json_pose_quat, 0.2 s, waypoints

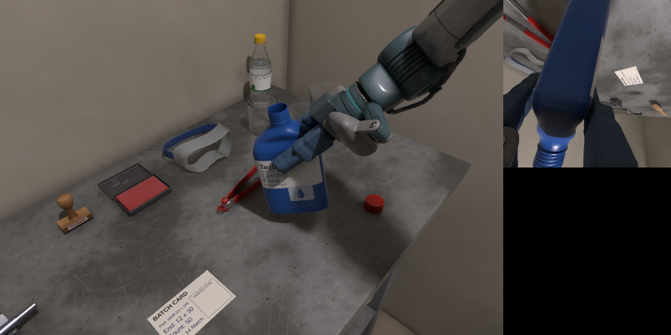R 655 -99 172, 54 45 -71, -62 78 2, 64. Camera 357 268 548, 55 -54 -63, -72 -70 -3
{"arm": {"position": [0.655, -0.099, 0.172], "rotation": [0.354, -0.301, 0.875, 0.135], "gripper": 0.064}}

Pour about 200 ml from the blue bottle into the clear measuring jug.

{"arm": {"position": [0.673, -0.117, 0.204], "rotation": [0.365, -0.238, 0.894, 0.104], "gripper": 0.054}}
